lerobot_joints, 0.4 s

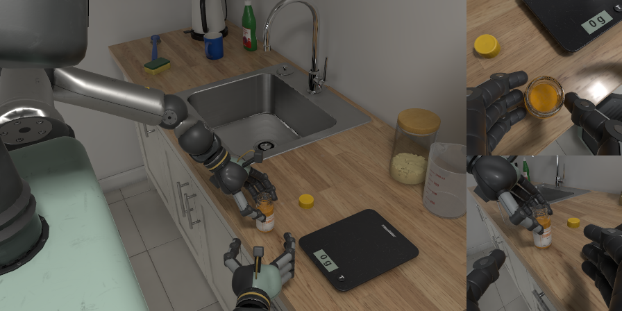R joints 1 4 -58 102 2 -17 92, 413 264 93, 56 82 -15, 83 -56 0, 87, tips 0 -54 145, 23 51 147, 0 51 147, -23 51 147. L joints 84 91 -111 114 -29 3 158, 483 390 70, 47 -39 -79, -64 -77 0, 45, tips 0 31 145, 23 -27 146, 0 -32 147, -23 -27 146. Torso joints 849. Camera 123 -301 790, 32 74 -59, 90 -44 -7
{"right_j1.pos": 0.6, "right_j2.pos": 4.0, "right_j3.pos": -58.3, "right_j4.pos": 101.6, "right_j5.pos": 2.4, "right_j6.pos": -17.0, "right_j7.pos": 92.2, "right_grip.pos": 69, "right_thumb_x.pos": 0.0, "right_thumb_y.pos": -53.5, "right_thumb_z.pos": 144.7, "right_index_x.pos": 23.0, "right_index_y.pos": 51.0, "right_index_z.pos": 146.6, "right_middle_x.pos": 0.0, "right_middle_y.pos": 51.0, "right_middle_z.pos": 146.6, "right_ring_x.pos": -23.0, "right_ring_y.pos": 51.0, "right_ring_z.pos": 146.6, "left_j1.pos": 84.0, "left_j2.pos": 91.3, "left_j3.pos": -111.0, "left_j4.pos": 113.7, "left_j5.pos": -29.5, "left_j6.pos": 3.3, "left_j7.pos": 158.0, "left_grip.pos": 35, "left_thumb_x.pos": 0.0, "left_thumb_y.pos": 30.5, "left_thumb_z.pos": 145.1, "left_index_x.pos": 23.0, "left_index_y.pos": -26.5, "left_index_z.pos": 145.9, "left_middle_x.pos": 0.0, "left_middle_y.pos": -31.8, "left_middle_z.pos": 146.9, "left_ring_x.pos": -23.0, "left_ring_y.pos": -27.3, "left_ring_z.pos": 146.2, "t1.pos": 848.7}

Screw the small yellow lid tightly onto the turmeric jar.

{"right_j1.pos": 1.0, "right_j2.pos": 3.3, "right_j3.pos": -58.2, "right_j4.pos": 100.6, "right_j5.pos": 2.2, "right_j6.pos": -16.9, "right_j7.pos": 92.2, "right_grip.pos": 69, "right_thumb_x.pos": 0.0, "right_thumb_y.pos": -53.6, "right_thumb_z.pos": 144.6, "right_index_x.pos": 23.0, "right_index_y.pos": 51.2, "right_index_z.pos": 146.6, "right_middle_x.pos": 0.0, "right_middle_y.pos": 51.2, "right_middle_z.pos": 146.6, "right_ring_x.pos": -23.0, "right_ring_y.pos": 51.2, "right_ring_z.pos": 146.6, "left_j1.pos": 91.1, "left_j2.pos": 88.5, "left_j3.pos": -100.2, "left_j4.pos": 115.3, "left_j5.pos": -54.0, "left_j6.pos": 2.6, "left_j7.pos": 163.8, "left_grip.pos": 53, "left_thumb_x.pos": 0.0, "left_thumb_y.pos": 42.7, "left_thumb_z.pos": 145.1, "left_index_x.pos": 23.0, "left_index_y.pos": -39.9, "left_index_z.pos": 146.9, "left_middle_x.pos": 0.0, "left_middle_y.pos": -41.4, "left_middle_z.pos": 146.9, "left_ring_x.pos": -23.0, "left_ring_y.pos": -40.7, "left_ring_z.pos": 147.2, "t1.pos": 848.7}
